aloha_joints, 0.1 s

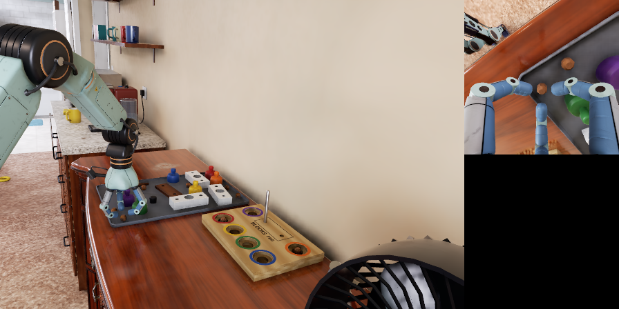R joints -57 33 96 -6 49 23, 281 444 987, -1 0 -100, 79 62 -1, 32, tips 0 -24 133, 21 12 133, -20 12 133. Torso joints 308. Base. Camera 293 -527 1480, 29 91 -30, 96 -29 6
[-0.999, 0.572, 1.669, -0.101, 0.858, 0.399, 0.23, 0.000, -0.024, 0.133, 0.021, 0.012, 0.133, -0.020, 0.012, 0.133, 0.308, 0.000, 0.000, 0.000]

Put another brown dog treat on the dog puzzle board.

[-0.998, 0.592, 1.678, -0.104, 0.828, 0.401, 0.23, 0.000, -0.024, 0.133, 0.021, 0.012, 0.133, -0.021, 0.012, 0.132, 0.308, 0.000, 0.000, 0.000]
